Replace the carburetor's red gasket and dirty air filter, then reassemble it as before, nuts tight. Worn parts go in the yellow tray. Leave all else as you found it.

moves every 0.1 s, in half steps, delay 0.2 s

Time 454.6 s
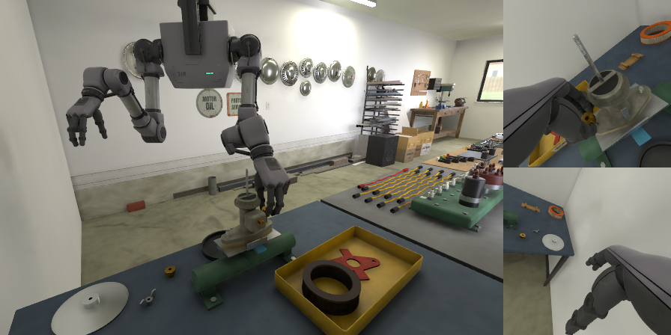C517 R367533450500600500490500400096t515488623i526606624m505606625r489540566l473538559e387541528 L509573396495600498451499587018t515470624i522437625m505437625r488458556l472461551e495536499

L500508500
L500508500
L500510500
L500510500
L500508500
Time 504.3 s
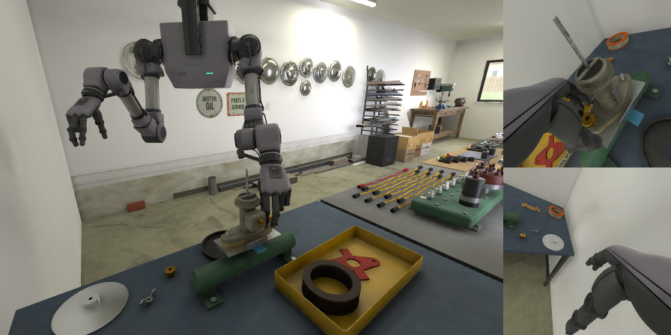C517 R367533450500600500490500400096t515488623i526606624m505606625r489540566l473538559e387541528 L509577396494600499485500599060t515490624i524416625m505415625r489460566l473462559e503537501

L502500498498492502500
L504500496497480508500
L505500493497472510500
L507500491497468510500
L505500489495466513500
L505500489495468513500
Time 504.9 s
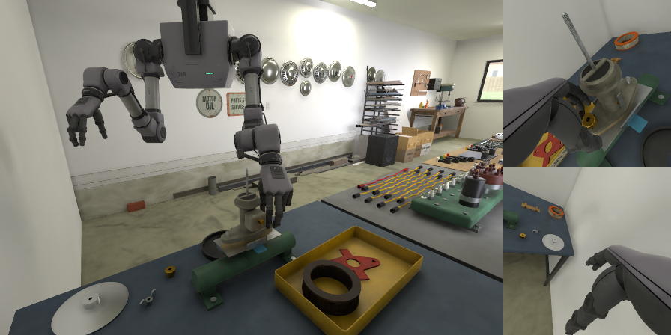C517 R367533450500600500490500400096t515488623i526606624m505606625r489540566l473538559e387541528 L510577395490599497473500596060t515491624i524415625m505416626r489460566l473462559e502537501

L505500489497476508500
L509500487498488504500
L517500488
L534500495
L537498490
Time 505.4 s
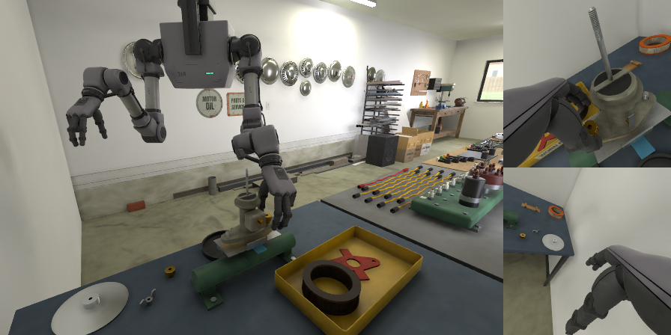C517 R367533450500600500490500400096t515488623i526606624m505606625r489540566l473538559e387541528 L511577392482598490451500587060t515491624i524415625m505416626r489460566l473462559e501536499

L534498475500500498500t499495500
L514496460t500492501
L490498459t502490501
L469498469t505489501
L454498486t509487501
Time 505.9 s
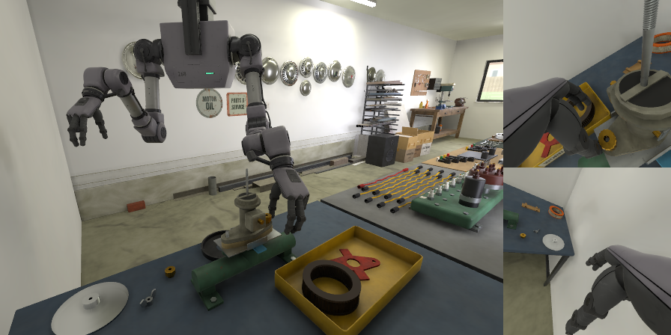C517 R367534450500600500490500400096t515488623i526606624m505606625r489540566l473538559e387541528 L519578387483598491451499587067t511497624i524415625m505416626r489460566l473462559e506534494

L452498505t515485501
L460500522t518486502
L475502531t522492502
L493504529t523500502
L512504515t523505502
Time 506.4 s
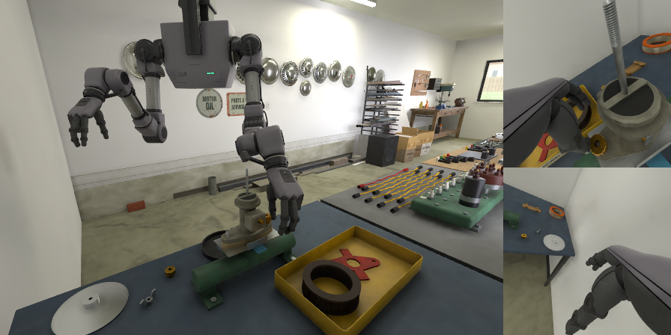C517 R368534450500600500490500400096t515488623i526606624m505606625r489540566l473538559e387541528 L514577387484598491453500588052t500482622i524415625m505416626r489460566l473462559e502534494

L522502494t520509501
L516502474t517510501
L502500460t513508500
L482500460t511504500
L459498468
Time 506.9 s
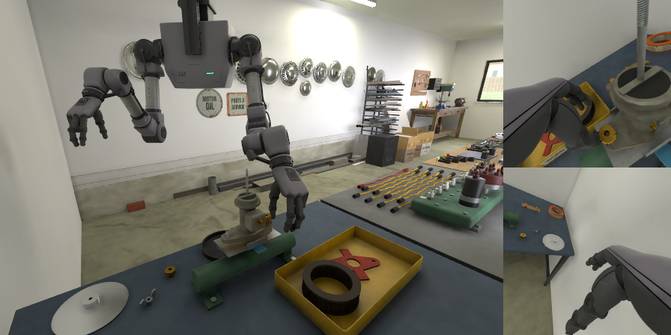C517 R367534450500600500490500400096t515488623i526606624m505606625r489540566l473538559e387541528 L519578389483598491452500588057t517487624i524415625m505416626r489460566l473462559e507535496

L446498485t512499500
L442500508
L463506532t508506500
L500504542t493502500
L511494531500496500500t489500500
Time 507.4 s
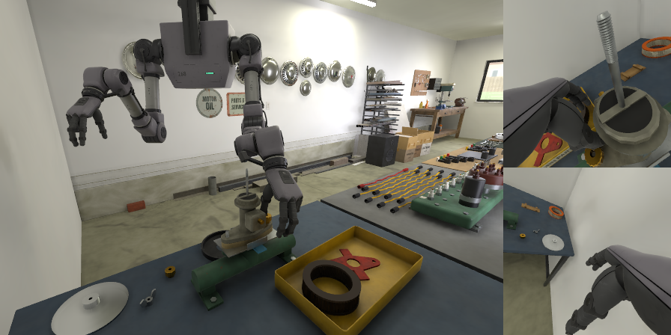C517 R367533449500600500490500400096t515488623i526606624m505606625r489540566l473538559e387541528 L511577384482598491452500588059t526490624i524415625m505416626r489460566l473462559e501533492

L504484516502492498500t490500500
L497482508506482495500t493499500
L495488513507474491500t495499500
L492496517509468489500t498499500
L488502519509466489500
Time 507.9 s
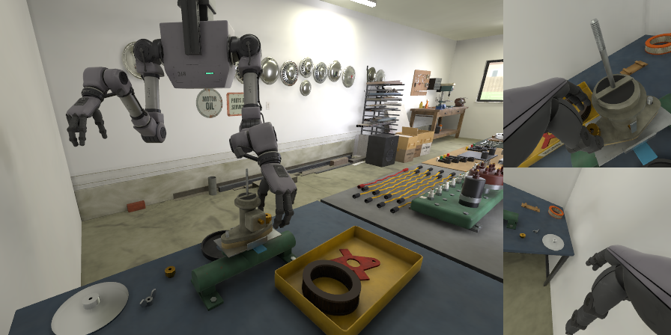C517 R367533450500600500490500400096t515488623i526606624m505606625r489540566l473538559e387541528 L511575391485598491445499584061t516492624i524415625m505416626r489460566l473462559e499536498

L489506515507470491500t501500500
L493514509505476493500
L496518504504486496500
hold
hold
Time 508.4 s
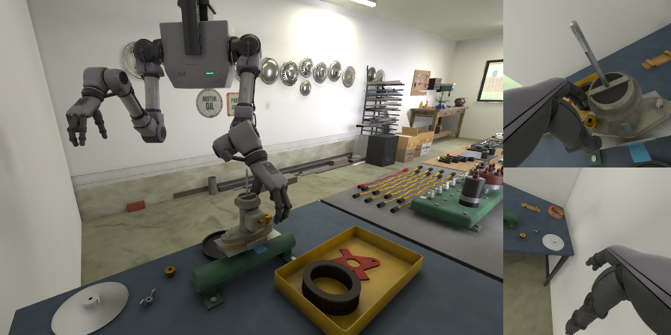C517 R367533450500600500490500400096t515488623i526606624m505606625r489540566l473538559e387541528 L510576396495600494425500566060t515491624i524415625m505416626r489460566l473462559e490535496

hold
Lt500498500i500502500m500502500
Lt500495500i500505500m500505500
Lm500505500
Lt500495500i500505500m500506500
Lt500496500i500505500m500506500
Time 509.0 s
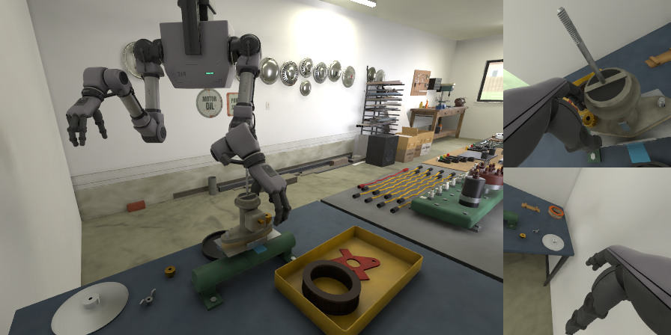C517 R367533450500600500490500400096t515488623i526606624m505606625r489540566l473538559e387541528 L510577396496600495423500564057t515489624i524417625m505418626r489460566l473462559e490534496

Lt500496500i500505500m500506500
Lt500496500i500505500m500506500
Lt500496500i500505500m500506500
Lt500496500i500505500m500506500
Lt500496500i500505500m500506500
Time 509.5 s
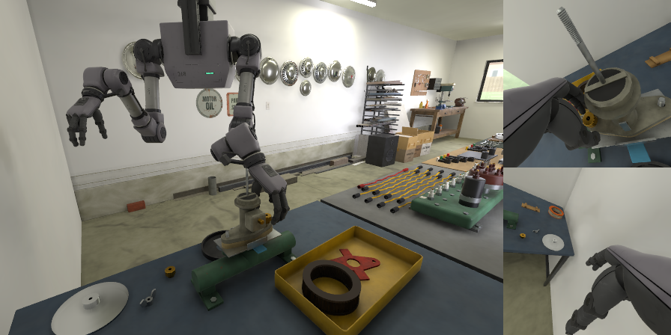C517 R367533450500600500490500400096t515488623i526606624m505606625r489540566l473538559e387541528 L510577396496600495423500564041t515482624i523425625m505427626r489460566l473462559e490534496

Lt500496500i500505500m500506500
Lt500496500i500505500m500506500
Lt500495500i500505500m500506500
Lt500495500i500505500m500501499
Lt500495500i500505500
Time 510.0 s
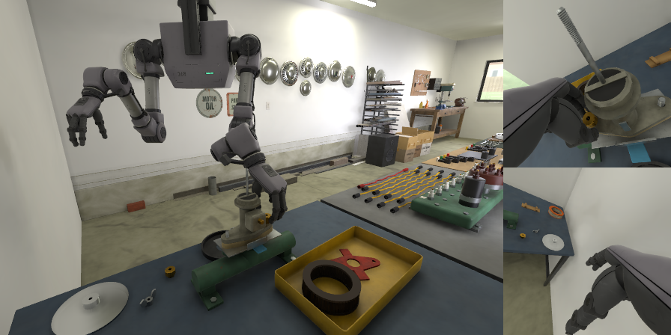C517 R367533450500600500490500400096t515488623i526606624m505606625r489540566l473538559e387541528 L510577396496600495423500564027t515477624i522433625m505436626r489460566l473462559e490534496

Lt500499500i500501500m500502499
Lt502481494i499510496m500512495r500500499l500500499
Lt504467487i499517493m500519492r500500497l500500497
Lt504466485i499518493m500518491
Lm500519492r500500497
Lr500500497l500500498
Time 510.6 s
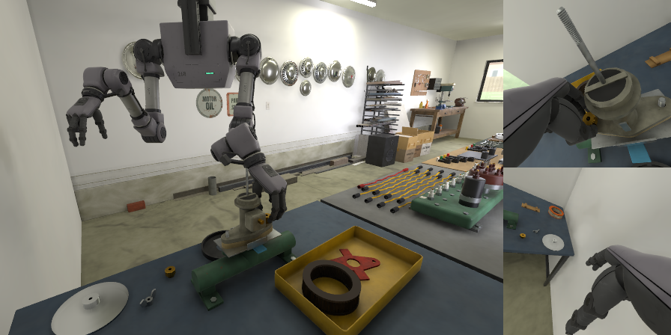C517 R367533450500600500490500400096t515488623i526606624m505606625r489540566l473538559e387541528 L510577396496600495423500564018t515471624i522437625m505439625r489460564l473462558e490534496

Ll500500498
Lm500519491r500500497l500500498
Ll500499498
Lr500499497l500499498
L500500500502506500500
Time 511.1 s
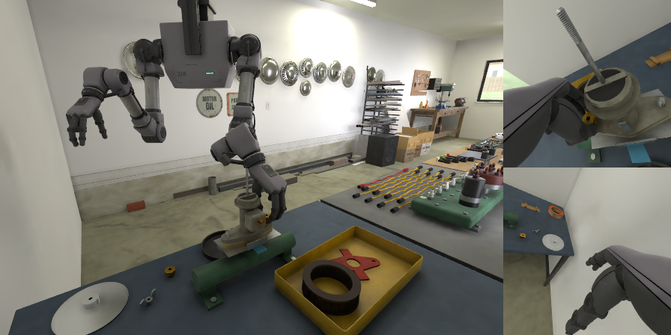C517 R367533450500600500490500400096t515488623i526606624m505606625r489540566l473538559e387541528 L510577396496600495423500564018t515471624i522438625m505439626r489460559l473462554e490534496

L500500500502520500500t503467486r500499498l500499498
L500500500500534500500
L500500500500540502500
L500500498500540502500m500517491r500498499l500499499
L498500498500540502500t504463483i498521492m500518491
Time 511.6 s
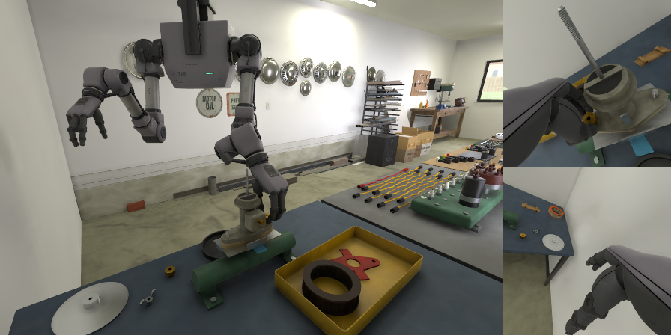C517 R367533450500600500490500400096t515488623i526606624m505606625r489540566l473538559e387541528 L510577396496600497435500576017t515471624i522437625m505440625r488459556l472460551e491535497

L498500498498540502500t504459479i498523491m500519490
L496500498498540502500t504456476i498526489m500520489
L496498498500536500500m500519489
L494498499500528500500i498526488
L494500497500518502500t502457476i498527488
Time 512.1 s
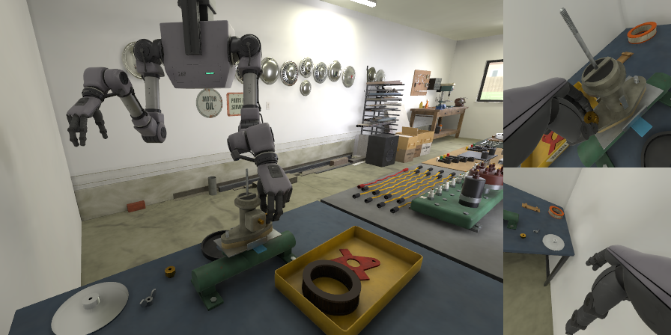C517 R367533450500600500490500400096t515488623i526606624m505606625r489540566l473538559e387541528 L510577396495600498466500594015t517470624i522437625m505443624r488457556l472459551e498537500

L494500497500516502500
L494498499500514502500
L494498499500514502500
L494500499500512502500
hold
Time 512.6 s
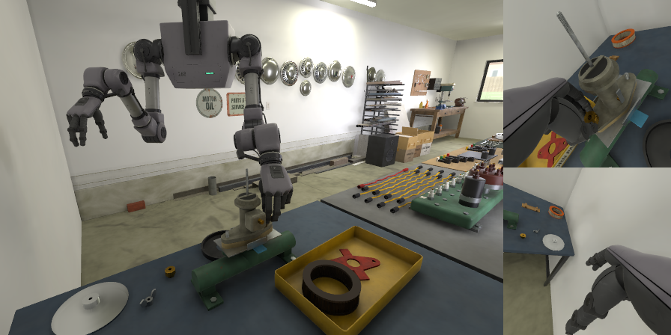C517 R367533450500600500490500400096t515488623i526606624m505606625r489540566l473538559e387541528 L511577396494600499481500598015t517470624i522437625m505443624r488457556l472459551e502537501

L494498499500504500500
hold
Lt501457476m500517490
L492498499500502502500
hold
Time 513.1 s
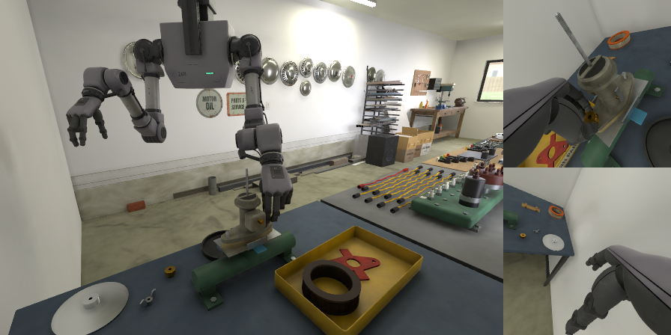C517 R367533450500600500490500400096t515488623i526606624m505606625r489540566l473538559e387541528 L511577396495600499485500599015t517470624i522436625m505443624r488457556l472459551e503537501

hold
L498500500500500500500
hold
hold
hold
L498500500500500500500
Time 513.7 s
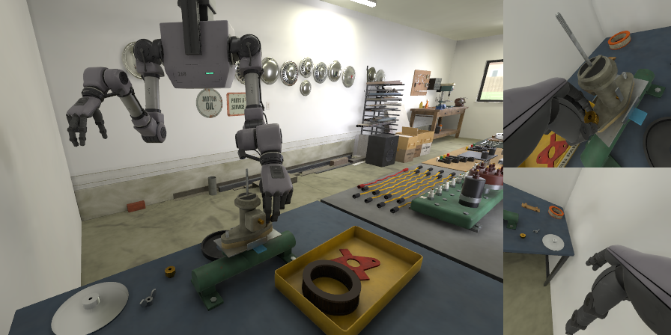C517 R367533450500600500490500400096t515488623i526606624m505606625r489540566l473538559e387541528 L511577396495600499484500599015t516469624i522436625m505443624r488457556l472459551e503537501

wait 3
Lt501458478i498526488m500516491
Lt499479492i499513495m500508496
L500500500t501500500i500500501m500501500
Lt501501500i500499500m500499500
hold
Lt499500499i500500499m500499499
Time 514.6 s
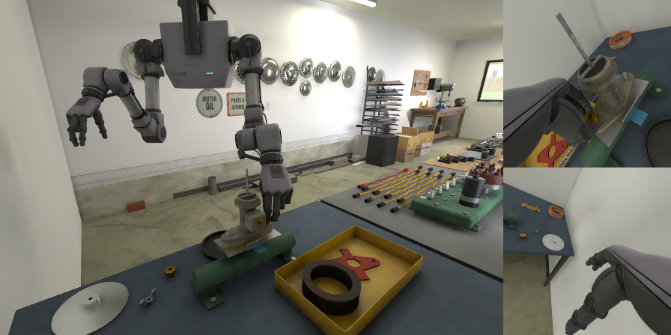C517 R367533450500600500490500400096t515488623i526606624m505606625r489540566l473538559e387541528 L511577396495600499484500599016t516470624i522435626m505442625r488457556l472459551e503537501

Lt499501500i500499500m500499500
Lt499504500i500496500m500494500r500501501l500500501
Lt499507500i501492499m500487500r500502505l500501504
Lt499506500i501492499m500486500r500503506l501503505
Li500496500m500492500r500502507l501502506
Lt500501501i500501501m500498501r500501505
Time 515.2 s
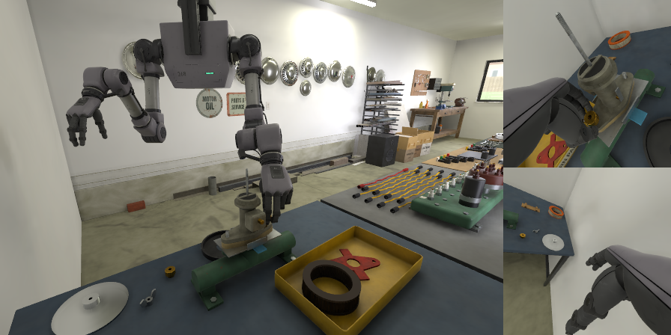C517 R367533450500600500490500400096t515488623i526606624m505606625r489540566l473538559e387541528 L511577396495600499484500599032t516477624i523428625m505432625r488458559l472460553e503537501

Lr500500504l500500503
L498490500500502502500l500500502
L496476498
L496460500
L499452506500502500500
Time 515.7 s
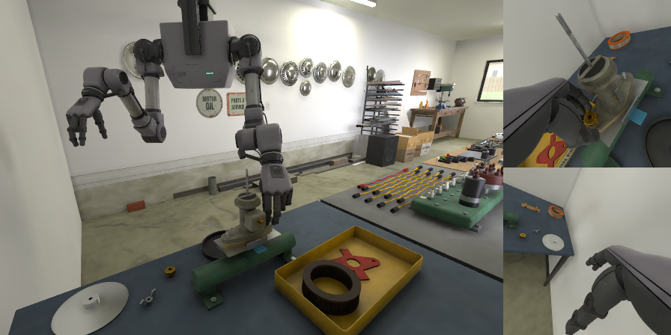C517 R367533450500600500490500400096t515488623i526606624m505606625r489540566l473538559e387541528 L510577396494600499485500599037t515479625i523428626m505427626r489460565l473462559e504537501

L505450526502504500500
L511448551502508498500
L511444569500510498500
L510440581500510498500
L506438586502512498500
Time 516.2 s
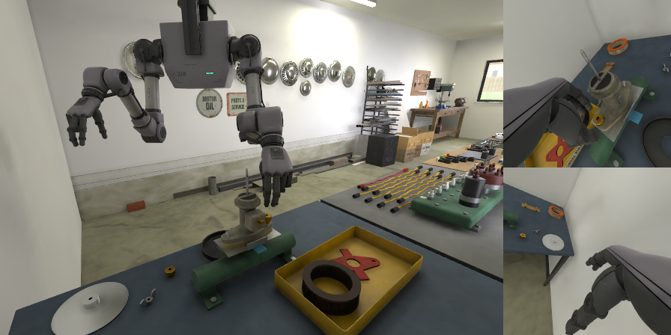C517 R367533450500600500490500400096t515488623i526606624m505606625r489540566l473538559e387541528 L511564401495600499488500599036t515479625i523428626m505427626r489460566l473462559e506537504

L502438584502512498500
L494438583502512498500
L486438578502512498500
L473436571502512498500
L460438558502514498500
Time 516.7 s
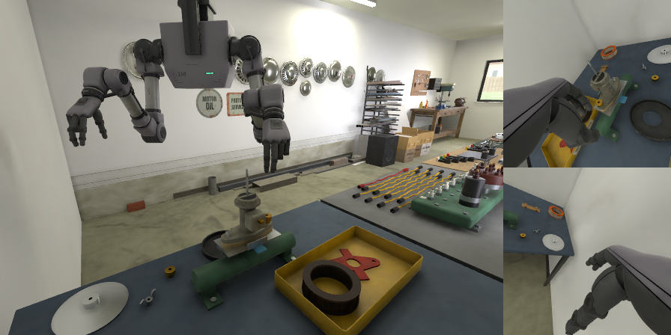C517 R367533450500600500490500400096t515488623i526606624m505606625r489540566l473538559e387541528 L512548423497600499498501600036t515479625i523428626m505427626r489460566l473462559e515539518

L456450541502514498500
L462466524502510498500
L475482509
hold
hold
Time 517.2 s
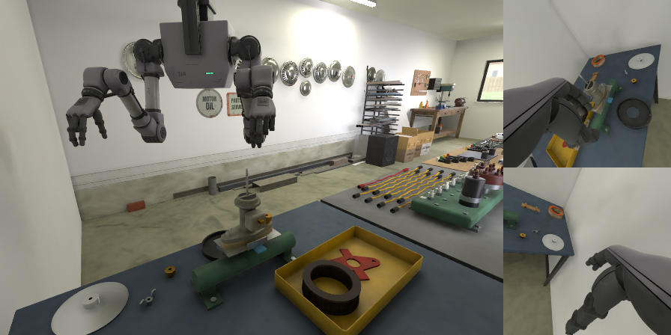C517 R367533450500600500490500400096t515488623i526606624m505606625r489540566l473538559e387541528 L503534436500600499509501600036t515479625i523428626m505427626r489460566l473462559e502541518

hold
hold
B500500501
B500499506
B500497516
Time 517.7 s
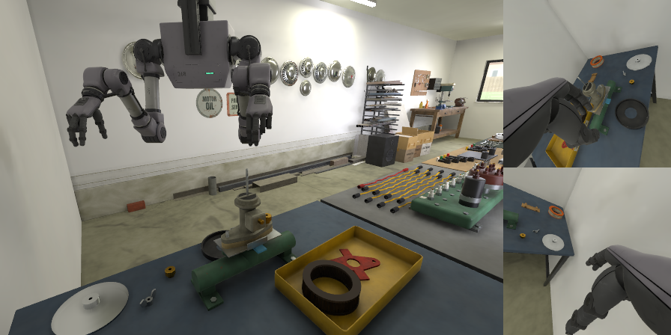C517 R367533450500600500490500400096t515488623i526606624m505606625r489540566l473538559e387541528 L502533437500600500509500600036t515479625i523428626m505427626r489460566l473462559e498541517

B500496527
B500494536
B500493545
B500492553
B501491561
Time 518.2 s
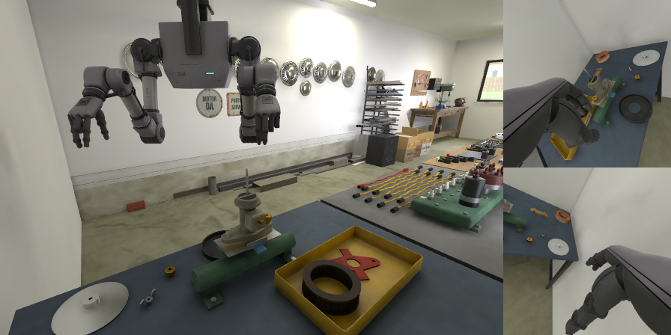C517 R374533443500600500499500400096t515488623i526606624m505606625r489540566l473538559e387541524 L509533442500600500500500600036t515479625i523428626m505427626r489460566l473462559e498541521

B501489569
B501488574
B500488577
B500488580
B501487581
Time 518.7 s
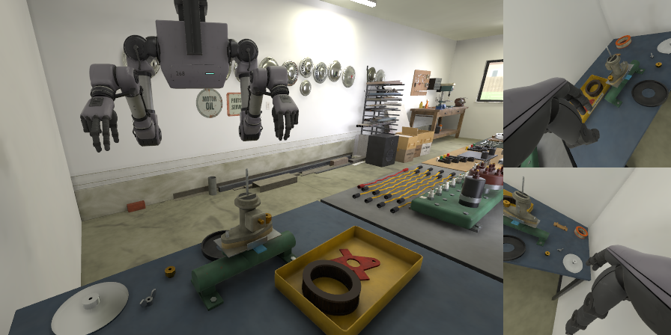C517 R398533428500600500526500404096t515488623i526606624m505606625r489540566l473538559e389541508 L528533464499600500473500596036t515479625i523428626m505427626r489460566l473462559e497541538

B501487582
B501487580
B501488579
B501489574
L500500500 B500489571
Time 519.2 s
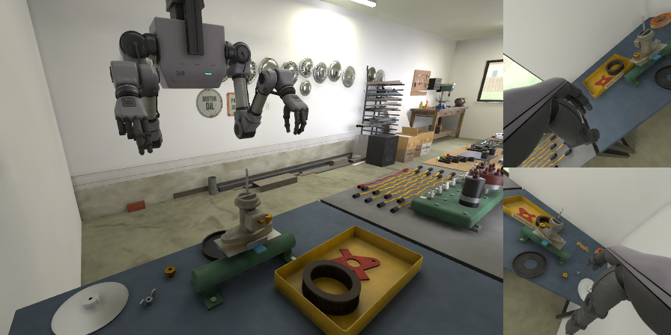C517 R425533420500600500551500414096t515488623i526606624m505606625r489540566l473538559e394541495 L541533489499600500448500586036t515479625i523428626m505427626r489460566l473462559e491541551

B500490564
B500491557
B501493547
B500494539
B500495530
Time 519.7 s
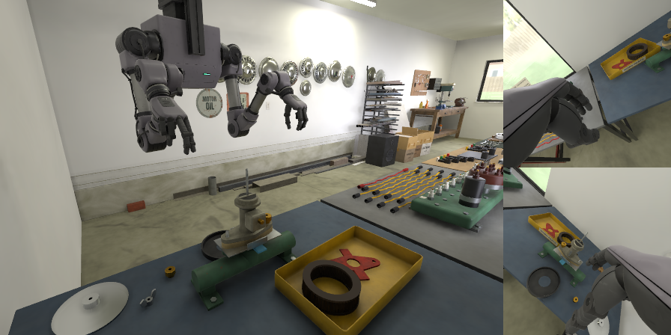C517 R450533419500600500570500429096t515488623i526606624m505606625r489540566l473538559e402541485 L546533514500600500429500571036t515479625i523428626m505427626r489460566l473462559e483541562

B500497520
B500498510
hold
hold
hold
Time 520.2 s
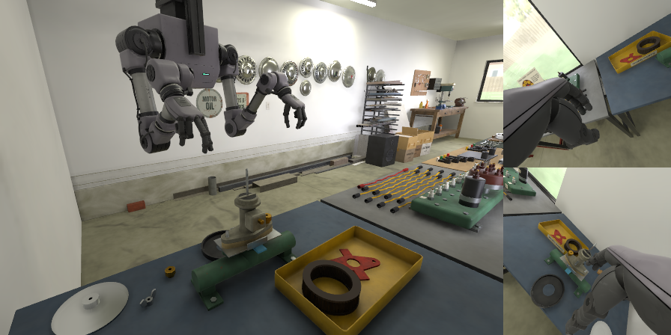C517 R459533420500600500576500435096t515488623i526606624m505606625r489540566l473538559e406541481 L547533523500600500424500565036t515479625i523428626m505427626r489460566l473462559e479541566

hold
hold
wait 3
R498514494t500505501i500496501m500499500
R494530487t500509501i499492501m500496500
R488552474502502499500t500511501i499490501m500492500
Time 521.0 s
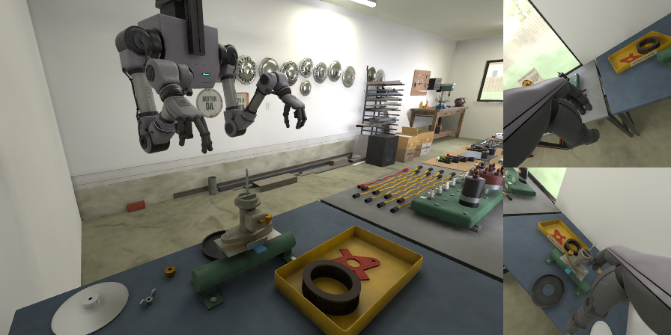C517 R459534420500600500576500435096t515488623i526606624m505606625r489540566l473538559e406541481 L547533522500600500424500565036t515479625i523428626m505427626r489460566l473462559e479541566

R486568465503504497500t500511500i499490500m500490500
R482578458503506497500t500510500i499490500m500489500
R481586453t500511500i499490500m500489500
R480588452500504497500t500511500i499490500m500489500
R480588449t500511500i499489500m500490500
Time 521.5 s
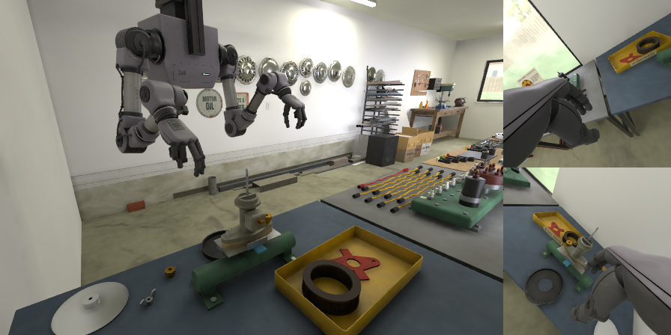C517 R455550411501600502574501433072t515504624i524589625m505593625r489540566l473538559e387540475 L547533522500600500424500565036t515479625i523428626m505427626r489460566l473462559e479541566

R480588446500504497500t500505500i499490500m500490500
R480586446t500503500i500495500
R481586448500502497500t500503500i500497500m500495500
R481584448500504497500m500496500
R483582446t500501500i500498500m500499500
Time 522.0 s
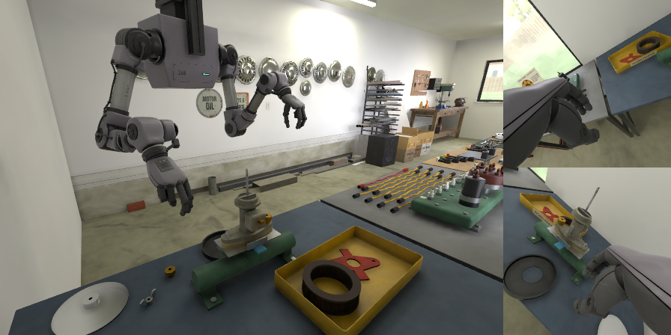C517 R450573398502600504572501431047t515515624i523576625m505579625r489540566l473538559e373536469 L547533522500600500424500565036t515479625i523428626m505427626r489460566l473462559e479541566

R485576452499504498500t500505499i500496499m500497499r500500498l500500498
R486566459t500501500i500500499m500499500r500499500l500500501
R490556469499502498500t500503500i500499500m500498500r500500499l500500499
R493548480t500499501i500502501m500500501r500500501l500500501
R498540491
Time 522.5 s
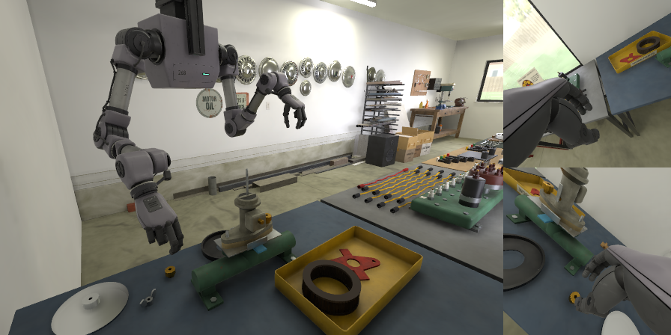C517 R446593385504600504570500429040t515520624i523573625m505575625r489540565l473538559e375535463 L547533522500600500424500565036t515479625i523428626m505427626r489460566l473462559e479541566

R499532498500500500500t500499500
R500522500
hold
R503502500
hold
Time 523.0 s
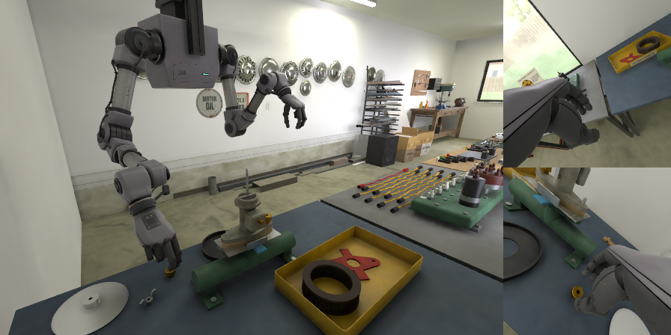C517 R445602384504600504570500429041t515519624i523575626m505575626r489540566l473538559e379536462 L547533522500600500424500565036t515479625i523428626m505427626r489460566l473462559e479541566

hold
hold
R498510501
R498520501
R500530500
R500532500
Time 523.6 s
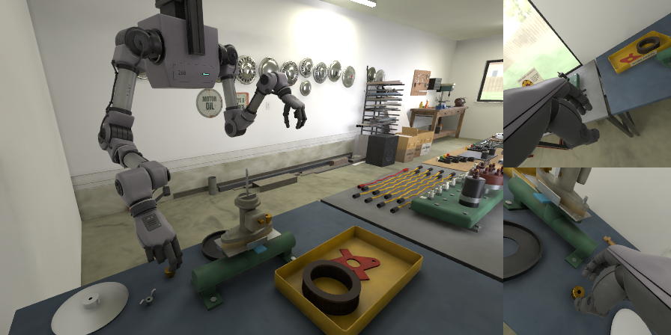C517 R445603384504600504570500429041t515519624i523575626m505575626r489540566l473538559e379536462 L547533522500600500424500565036t515479625i523428626m505427626r489460566l473462559e479541566

R500528500
R500522500
R500514500
hold
hold
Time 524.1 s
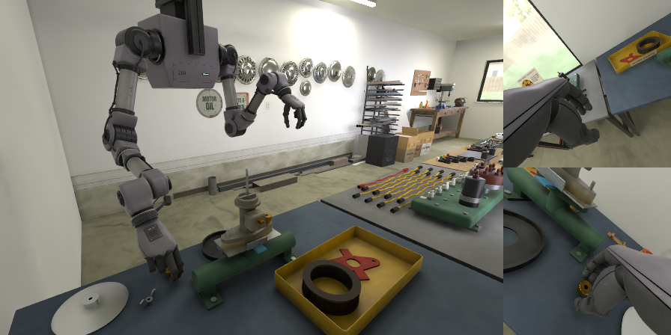C517 R445610384504600504570500429041t515519624i523575626m505575626r489540566l473538559e383537462 L547533522500600500424500565036t515479625i523428626m505427626r489460566l473462559e479541566

hold
Rt500503500i500496500m500496500
Rt500505500i499494500m500494500
Ri499494500m500494500
Rt500504500i499494500m500494500
Rt500504500i499494499m500494499
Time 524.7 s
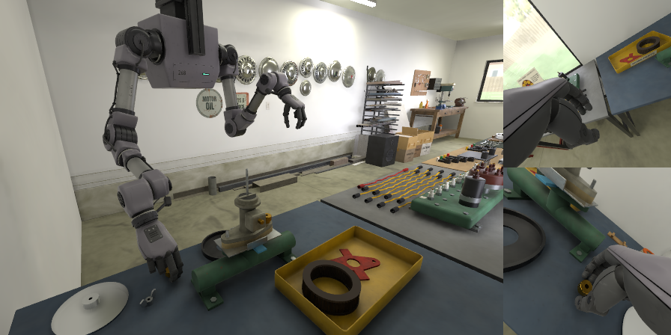C517 R445611384504600504570500429033t515522624i523570626m505571626r489540566l473538559e383537463 L547533522500600500424500565036t515479625i523428626m505427626r489460566l473462559e479541566

Rt500504500i499494499m500494499
Rt500504500i499494500m500494500
Rt500499500i500498500
Rt500504499m500499499
Rt501513497i500497499m500497498r500500498l500500498
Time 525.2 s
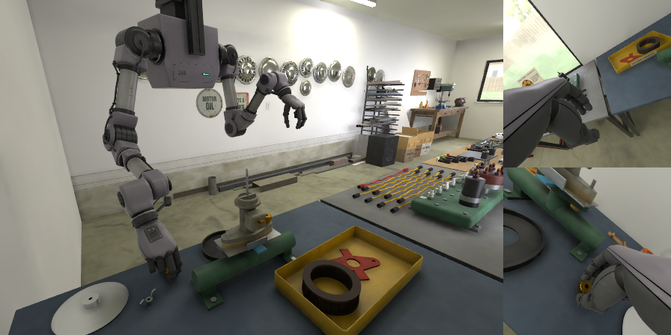C517 R445611384504600504570500429022t515526625i522562626m505562626r489540566l473538559e383537463 L547533522500600500424500565036t515479625i523428626m505427626r489460566l473462559e479541566

Rt502522494i499493498m500494497r500500497
Rt502521493i499491497m500491496r500500497l500500497
Rt502521493i499489496m500489495r500500497
Rt502520494i499488496r500500497l500500498
Rr500500497l500500498
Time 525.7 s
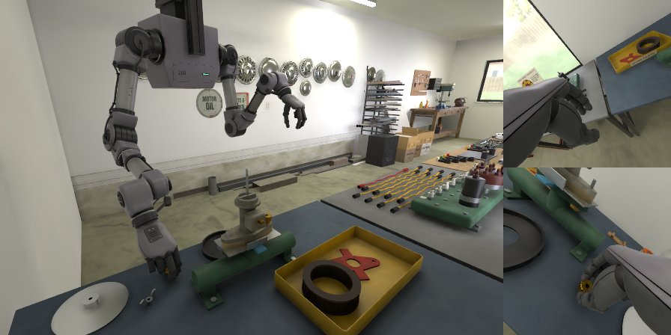C517 R445611384504600504570500429018t515530624i522562625m505563625r489540563l473538557e383537463 L547533522500600500424500565036t515479625i523428626m505427626r489460566l473462559e479541566

Rr500500497l500500498
hold
R500492500i499490497m500489496r500501497l500501498
R500480500
R499466498500502500500
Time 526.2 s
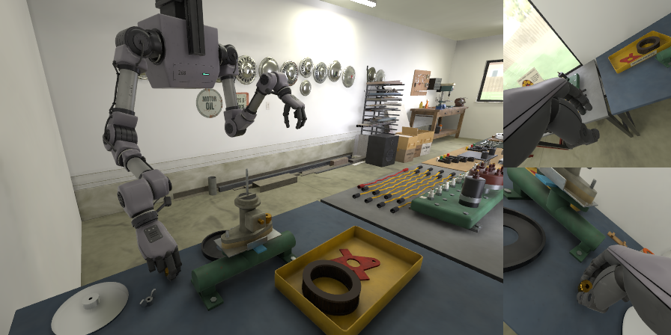C517 R445611384504600504570500429018t515529624i522562625m505562625r489540559l473538554e383537463 L547533522500600500424500565036t515479625i523428626m505427626r489460566l473462559e479541566

R500454500i499489496r500501499l500501498
R503448500500504500500
R510448499
R523448499500504500500r500501499l500501499
R531448497
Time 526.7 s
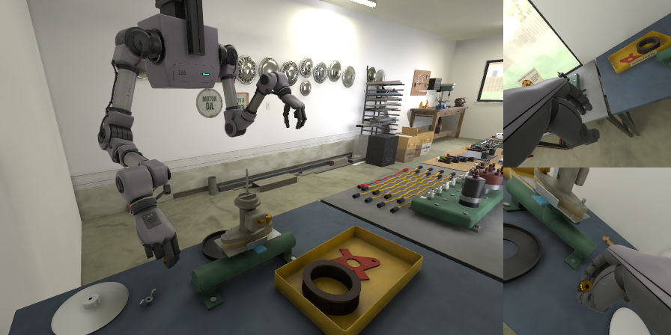C517 R445600384504600504568500427018t515529624i522561625m505562625r488542556l472539551e379536463 L547533522500600500424500565036t515479625i523428626m505427626r489460566l473462559e479541566

R537454497500502500500
R540454495500502500500
R543458495
R544460493500502500500
R546462492
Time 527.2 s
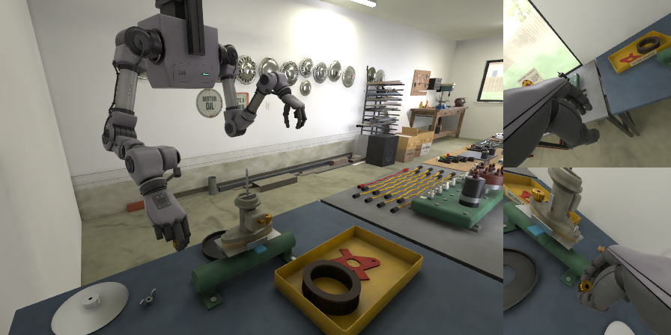C517 R454587383504600503567500426018t515529624i522561625m505562625r488543555l472540551e383536462 L547533522500600500424500565036t515479625i523428626m505427626r489460566l473462559e479541566

R546464492500502500500
R547466494
R549466495500502500500
R550466494500502500500
R549468492500502500500
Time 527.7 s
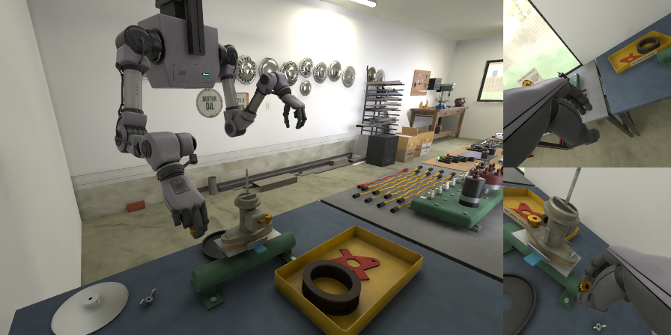C517 R467577381505600504566500425018t515529624i522561625m505562625r488543555l472540551e395537460 L547533522500600500424500565036t515479625i523428626m505427626r489460566l473462559e479541566

R550470491500502500500
R552472493500502500500
R550480494500502500500
R540496495500502500500
R526510496500502500500
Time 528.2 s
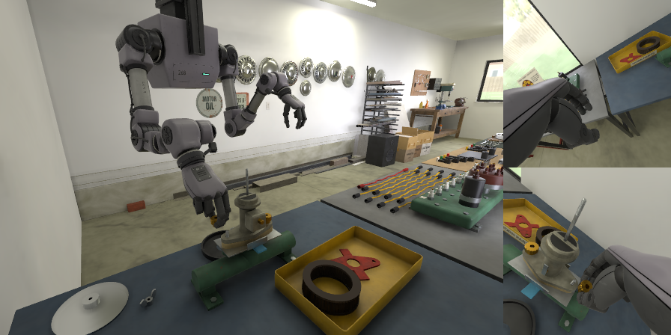C517 R480569379505600504564500423018t515529624i522561625m505562625r488543555l472540551e410535458 L547533522500600500424500565036t515479625i523428626m505427626r489460566l473462559e479541566

R510516499
R503514500
hold
R500502500
hold
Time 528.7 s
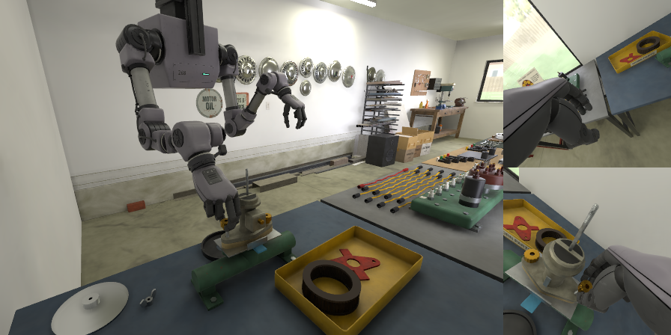C517 R485572379505600504563500422018t515529624i522561625m505562625r488543555l472540551e416533458 L547533522500600500424500565036t515479625i523428626m505427626r489460566l473462559e479541566

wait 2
R500500500
R501502502
R503504500
hold
R500504500
R500506500
